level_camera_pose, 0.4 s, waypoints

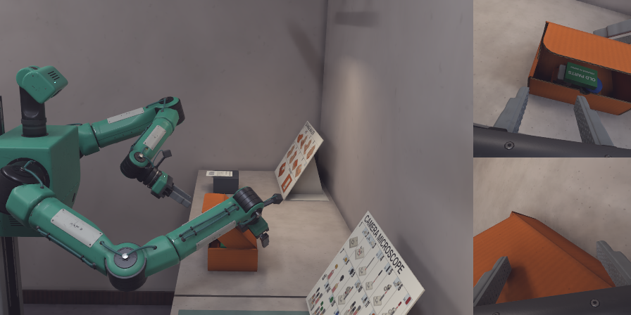R 68 653 1573, 12 69 72, 60 52 -61, 105. L -152 597 1680, 81 59 4, 8 -4 -100, 56. Base. Camera 757, 1 26 97, 100 -2 0
R517663643512569572560552439105 L462649670581559504508496400056 B500500500

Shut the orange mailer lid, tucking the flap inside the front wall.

R515664644514569571559552438105 L467638654541591499502499400070
